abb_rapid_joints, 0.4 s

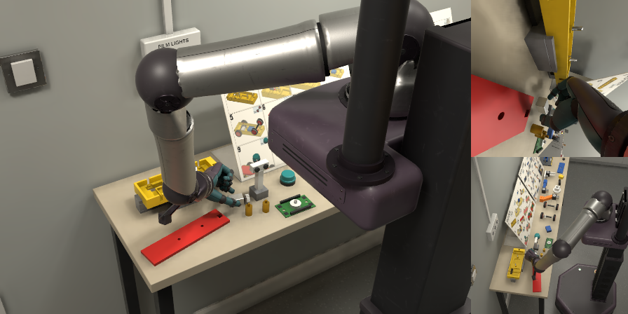R joints -58 102 -24 77 -44 41 98, 437 64 27, -19 -73 -66, 97 -25 0, 22, tips 15 21 124, 15 73 125, 6 43 74, -10 41 66, -22 39 60. Torso joints 934. Base. Camera -474 589 884, 71 -41 -57, -51 -86 -1
MoveAbsJ [-58.4,102.0,-23.6,76.6,-43.7,40.7,98.0], vmax, fine, tool0;
g_MoveTo 22.3;
Set_thumb [14.9,20.8,124.3];
Set_index [14.9,72.8,125.2];
Set_middle [6.5,43.3,74.3];
Set_ring [-10.1,40.8,65.6];
Set_little [-21.5,39.1,59.7];
Set_torso [934.5];
Set_base [0.0,0.0,0.0];

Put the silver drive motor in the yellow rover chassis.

MoveAbsJ [-58.1,103.5,-23.4,74.7,-43.4,41.2,97.9], vmax, fine, tool0;
g_MoveTo 22.7;
Set_thumb [14.9,21.0,123.9];
Set_index [14.8,72.8,125.2];
Set_middle [6.4,43.2,74.3];
Set_ring [-10.1,40.8,64.9];
Set_little [-20.5,38.8,59.1];
Set_base [0.2,0.2,0.0];
